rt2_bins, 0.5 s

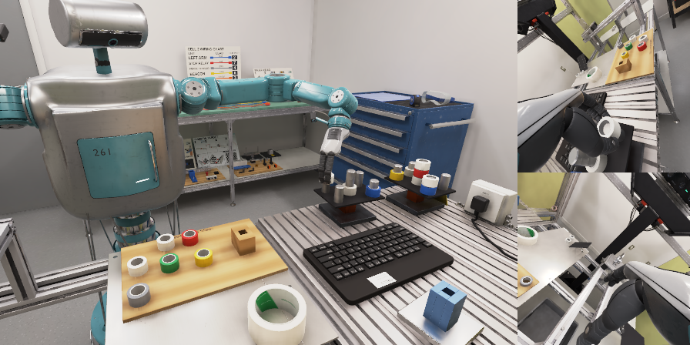R 517 -203 339, 0 0 -100, 100 0 0, 96, tips 15 -12 123, 21 106 124, 4 106 125. L 442 531 122, 0 0 -100, -70 71 0, 34, tips 15 -23 124, 24 -71 125, 7 -72 125. Camera 1064 21 453, -84 39 -38, 43 90 0

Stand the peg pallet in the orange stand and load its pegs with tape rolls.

0 128 128 128 128 128 128 0 128 128 128 128 128 128 128 128 128 128 128 106 128 128 128 169 127 138 130 129 123 129 128 123 129
